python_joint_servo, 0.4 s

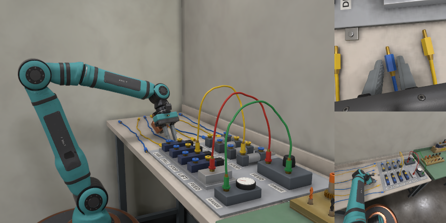R joints -26 -22 130 -31 70 -87, 440 63 20, 26 -40 -88, -84 -55 0, 24. Camera 443 -1340 453, -2 98 -21, 100 1 -2
arm.servo_j([-0.446, -0.386, 2.272, -0.533, 1.230, -1.526])
arm.gripper.move(0.024)

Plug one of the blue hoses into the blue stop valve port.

arm.servo_j([-0.440, -0.384, 2.278, -0.535, 1.220, -1.527])
